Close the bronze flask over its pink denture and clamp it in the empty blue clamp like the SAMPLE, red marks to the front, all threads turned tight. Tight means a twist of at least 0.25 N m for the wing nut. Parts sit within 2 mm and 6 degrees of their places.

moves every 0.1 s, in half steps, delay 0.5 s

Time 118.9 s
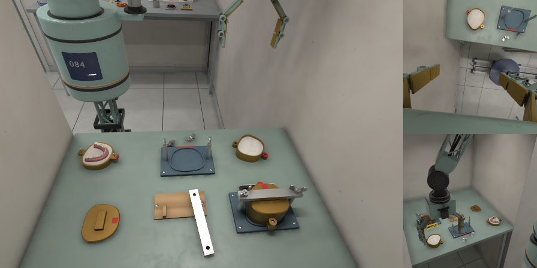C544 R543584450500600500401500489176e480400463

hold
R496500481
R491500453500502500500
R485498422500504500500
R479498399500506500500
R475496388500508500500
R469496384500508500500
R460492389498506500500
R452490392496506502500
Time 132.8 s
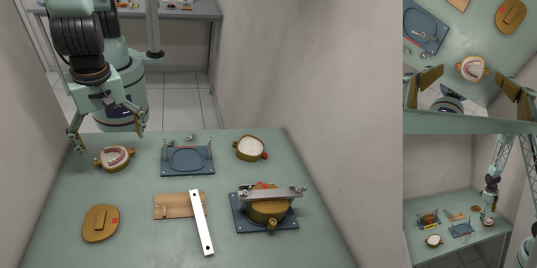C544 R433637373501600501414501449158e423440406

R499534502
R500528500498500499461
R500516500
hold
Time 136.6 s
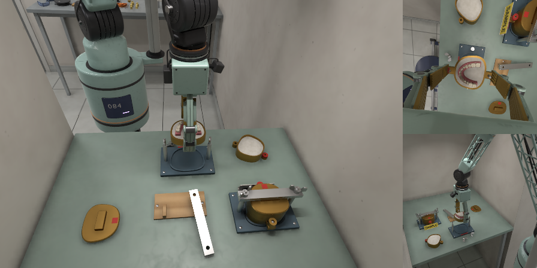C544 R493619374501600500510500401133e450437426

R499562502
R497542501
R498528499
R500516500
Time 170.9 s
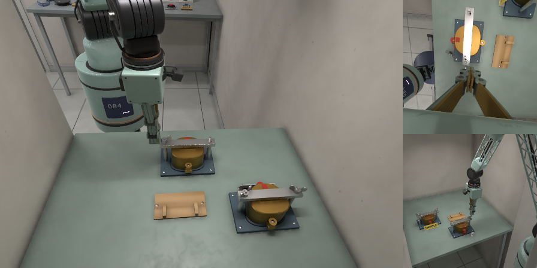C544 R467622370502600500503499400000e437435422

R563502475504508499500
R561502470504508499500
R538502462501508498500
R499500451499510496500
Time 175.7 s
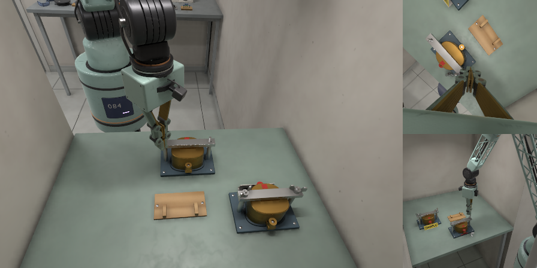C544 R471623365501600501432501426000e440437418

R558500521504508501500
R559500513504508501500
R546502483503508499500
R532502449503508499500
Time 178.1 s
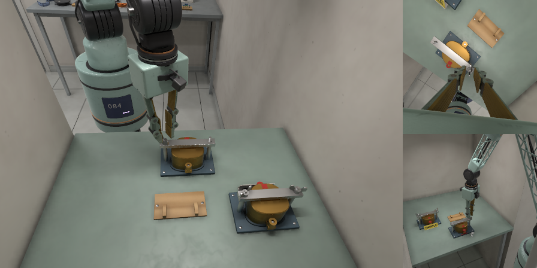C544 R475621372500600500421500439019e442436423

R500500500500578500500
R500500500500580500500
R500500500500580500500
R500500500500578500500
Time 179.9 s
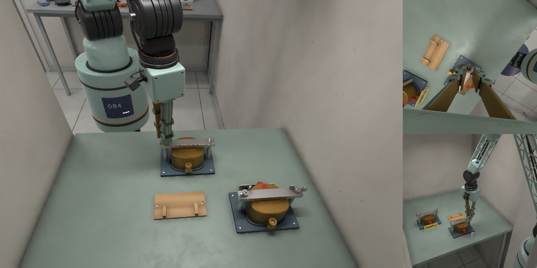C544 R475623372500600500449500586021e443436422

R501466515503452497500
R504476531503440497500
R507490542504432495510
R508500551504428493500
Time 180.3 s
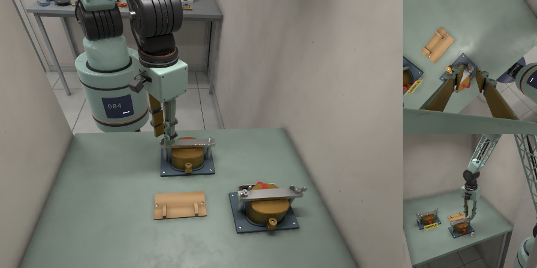C544 R475621373500600500430500571040e442435424

R508502551504428493500
R507506549504428493500
R507510542503430492511
R506518534503434491500
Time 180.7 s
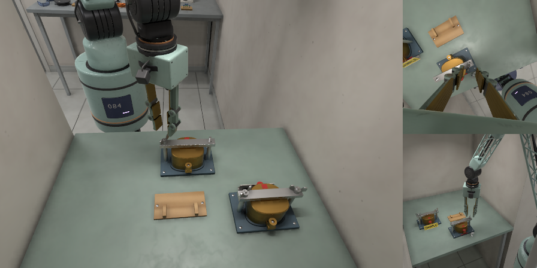C544 R476616380503600502404502528040e439432430

R505522529503436491500
R502528520503438492500
R501534515501440492500
R501538509501444490500
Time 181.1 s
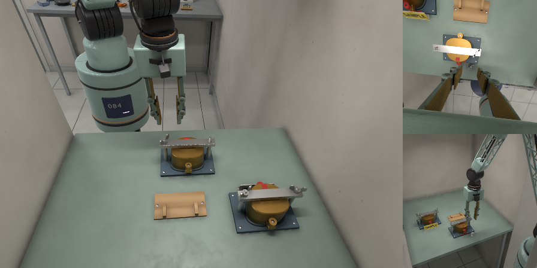C544 R477617389505600505402506480059e439431433

R500548506501460492500
R499560502
R500552500500498500500
R500530500
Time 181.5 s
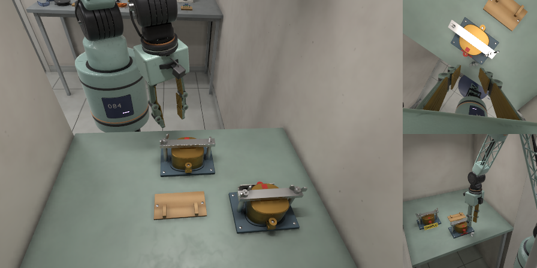C544 R478623394507599509423511437061e442433429

R499510502
R500502500
hold
hold
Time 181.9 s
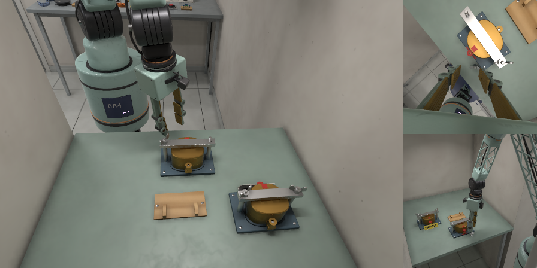C544 R478635395509599511436514425061e448440418

R509514511
R518526523
R520530521
R513526517
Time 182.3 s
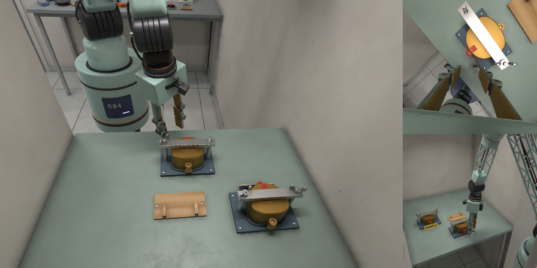C544 R478636395509599511436514425061e449441417

R508522509
R503518503
R503510499
R505504497
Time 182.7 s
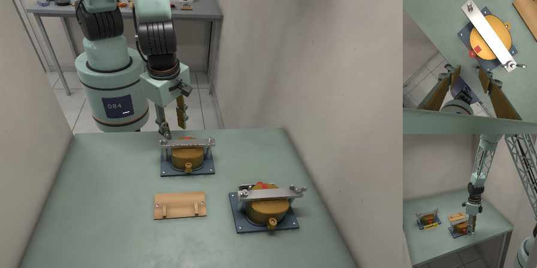C544 R481641398508599510435513425061e455443416

R508504496
R508506494
R508506494
R508504496
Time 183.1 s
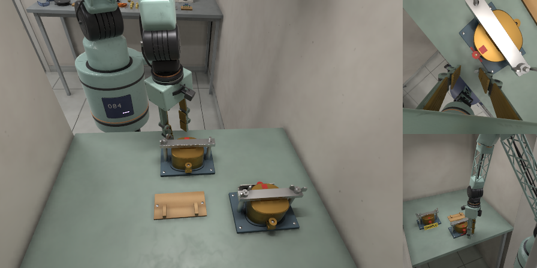C544 R482644399509599510435513425061e458446413

R508504501
R510502508
R518502516
R523502525
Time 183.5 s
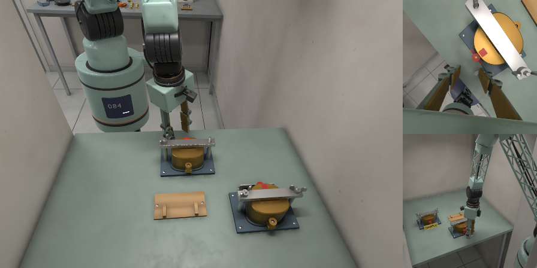C544 R484645398508599510435513425061e459447412

R526502530
R524502529
R520502523
R514500515
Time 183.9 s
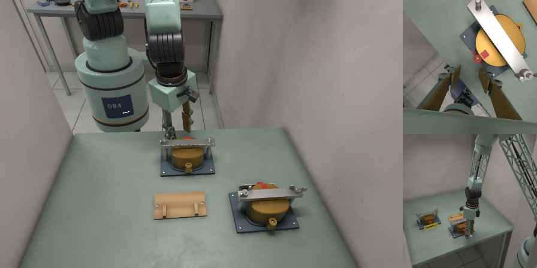C544 R486645400508599510435513425062e461447414

R508494507
R502488501
R492480491497500501500
R481478487494500504500
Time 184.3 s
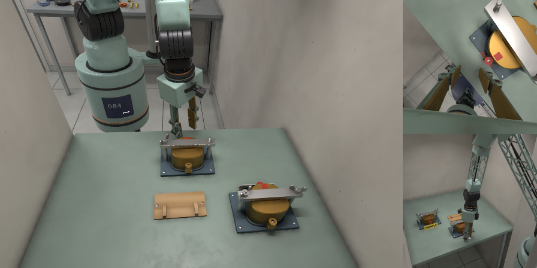C544 R491645406508599509435512425062e465447418

R473484485491500508500
R471494480491500510500
R476498484491500510500
R483498488491500508500
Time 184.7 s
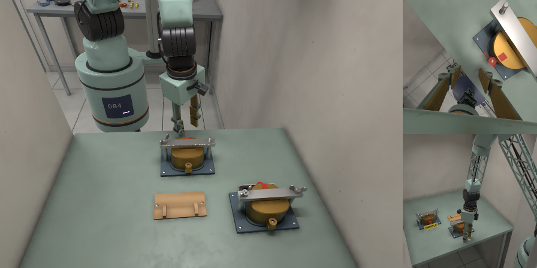C544 R491642406507599508435511424061e464445420

R490500492494500506500
R495500496
hold
hold
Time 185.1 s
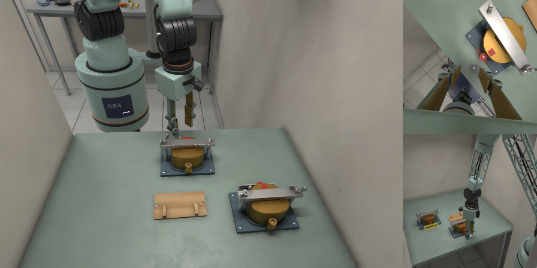C544 R485641402503600503435504424061e461443423

hold
R502500501500488500490
R504504501498478499500
R502518501498482499500
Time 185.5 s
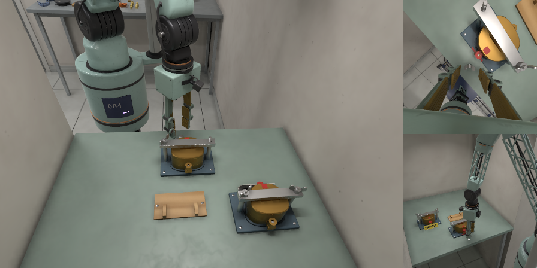C544 R484641401500600501435500424061e462442424

R500534500500494500500
R501536498
R500528500
R499522502
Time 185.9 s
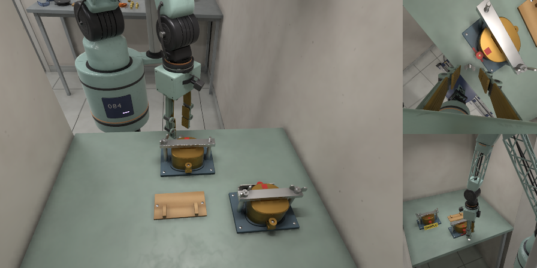C544 R484641401500600500441500419061e462442424

R499522502500500500478
R500514500
hold
hold
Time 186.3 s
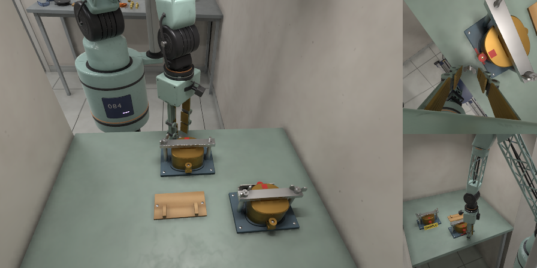C544 R484648401500600500444500417051e467448419

hold
hold
R500468500
R500432500
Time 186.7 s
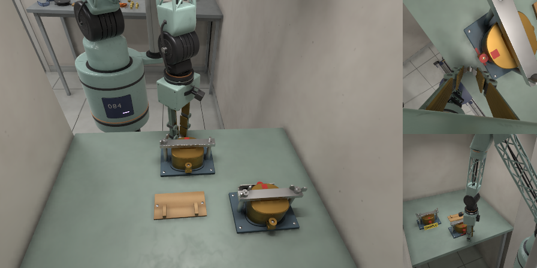C544 R484650401500600500444500417041e470450416

R501404498
R505398491
R513404479496492505500
R521424461487484506500
R521458461482478511500
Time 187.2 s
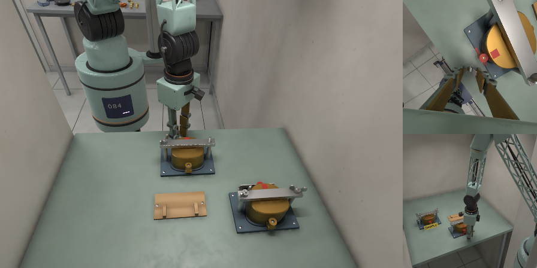C544 R484646401500600500444500417041e464444422

R512482477479474514500
R509494486475472513500
R506494487475472513500
R507494485476470515500
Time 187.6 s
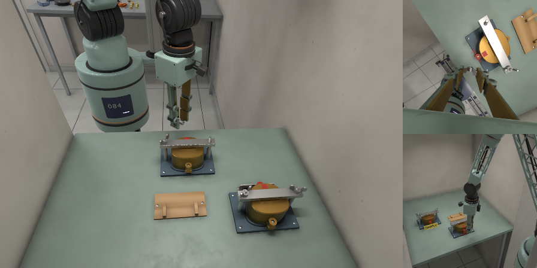C544 R486625398499600497447497415041e451433437

R510496482477470520500
R510498482475470523500
R511498480472466527500
R513496473465458535500
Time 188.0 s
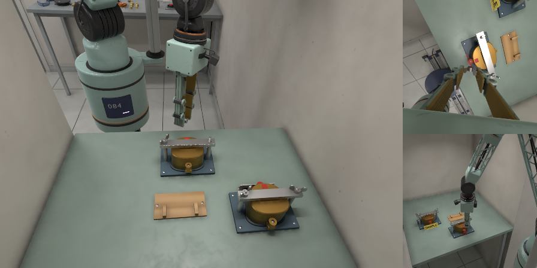C544 R489621393492598479468478408041e454432443

R519496468462452544500
R521496467462454551500
R521496469463458553500
R522498472465460556500
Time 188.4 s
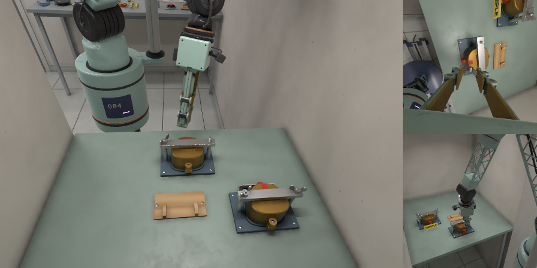C544 R490620390485592464491462408041e464435447

R521498475464464558500
R521496482466472558500
R523496489470476560500
R523498493471480562500
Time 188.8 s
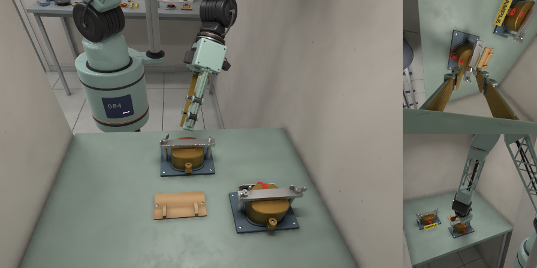C544 R493619383474573437536447423041e486446450

R525498496471482562500
R528498499471486562500
R532496506470492564500
R540504511477494551500
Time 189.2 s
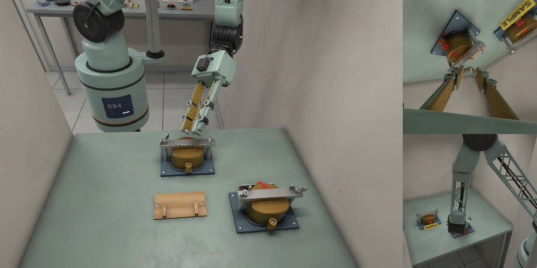C544 R498618378466542416576459450041e512465453

R549516516485496527500
R540522513
R521522507
R504514501
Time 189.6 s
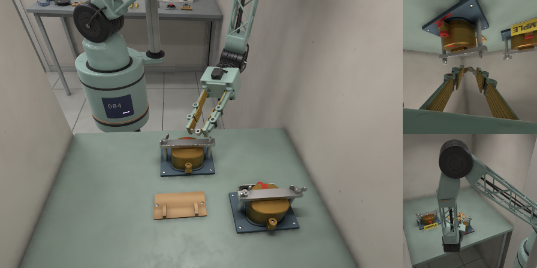C544 R503617377463514408591487462041e534490456

hold
hold
hold
R502504501
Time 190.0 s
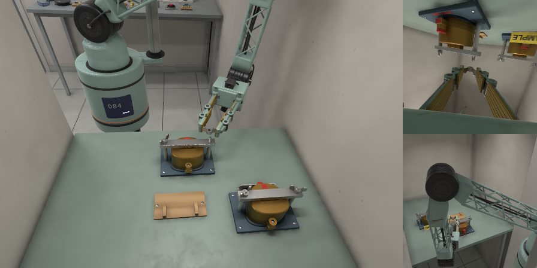C544 R512620380463499407593500463041e543503459

R499510502
R499512502
R500512500
R500512500
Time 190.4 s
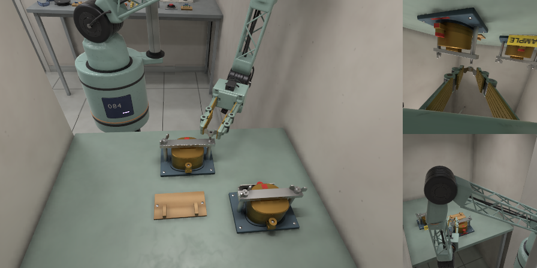C544 R512621380464499407593500464041e543504459

R500512500502500501500
R500514500
R500516500
hold
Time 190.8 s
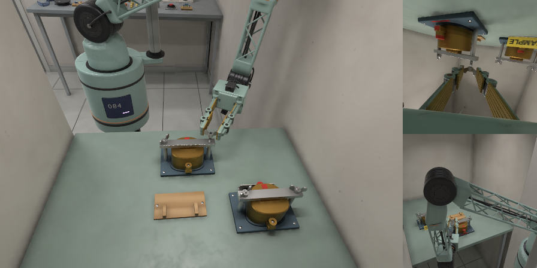C544 R512623380464499407593500464041e544506459

R500504500
hold
hold
R500500500500500500515
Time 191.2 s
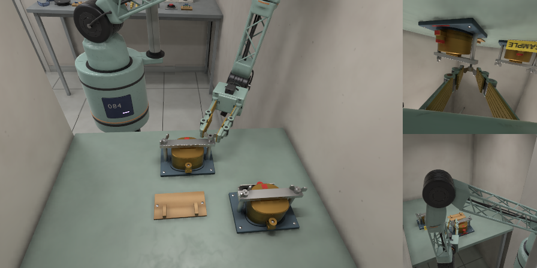C544 R512626380464500407593500464041e545509458

hold
hold
hold
hold
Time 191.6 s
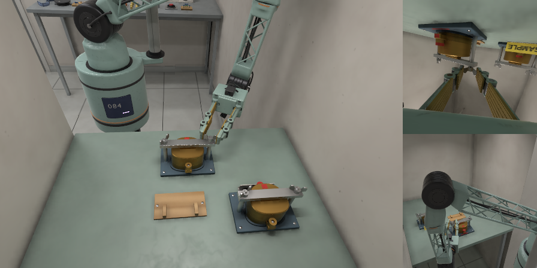C544 R512627380464499407593501464041e546509458

hold
hold
hold
R504496508517500493500
R505492516532500487500
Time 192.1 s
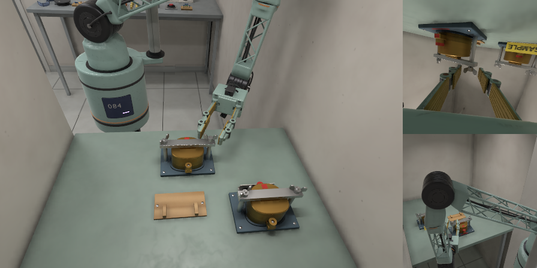C544 R512627380464500407593500464056e546509458

R503486522541500484500
R508492520543500485500
R505490516545502485500
R503492511547500486500
R498492506549498487489
R499494504550496489500
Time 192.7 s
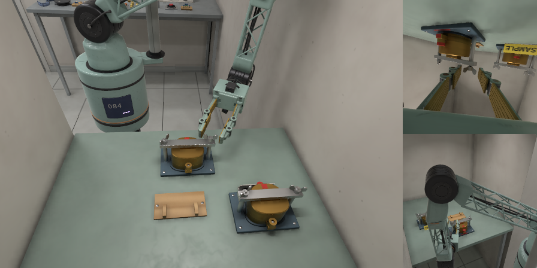C544 R513626382465514407594500465056e536492462

R497496501551494492480
R496496499551492492500
R494496498549490491481
R494496498550490489500
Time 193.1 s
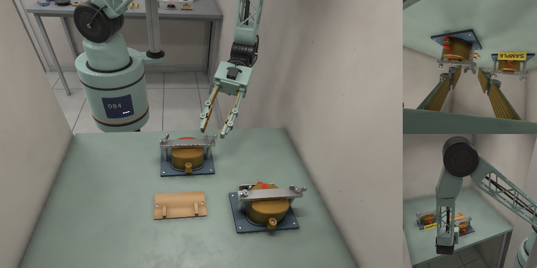C544 R514624385468545417594502465056e516467460

R494496498547492490491
R495496496541492490500
R499498497535492490500
R496498499531492489491
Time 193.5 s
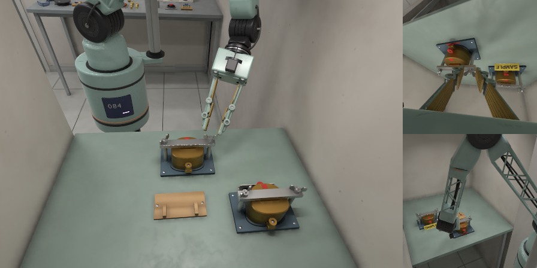C544 R513623386475573436596508472033e493450452

R496498499530492491500
R495498496528494492500
R497498497528494492492
R496500499528492492500
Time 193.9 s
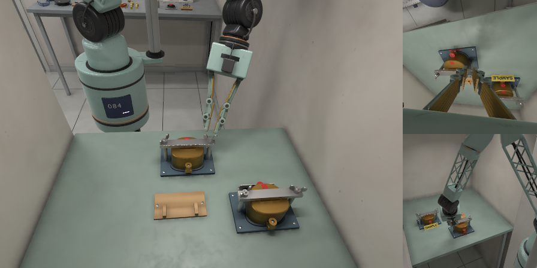C544 R513623386484590460598509481018e476442445

R494500498527492490500
R496500499527494490500
R499500496524494491500
R513502487
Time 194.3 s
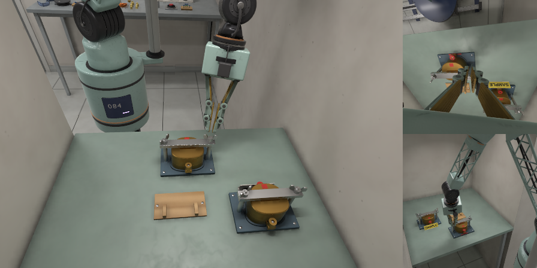C544 R512622386491597478599506488005e468439439

R525500481
R539502477
R536502468500502500500
R509502454500506500500
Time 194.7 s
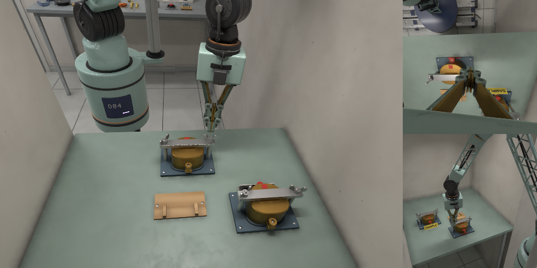C544 R511622385498600496600501495000e462440431

R481500443501508498500
R470500437499508497500
R465500453499510497500
R457500490498510499500
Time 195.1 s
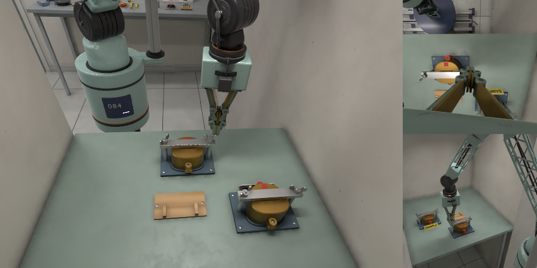C544 R518622380500600500600500496000e466443427

R447500520497508501500
R446500535497508501500
R460500539497510501500
R494500549499510502500
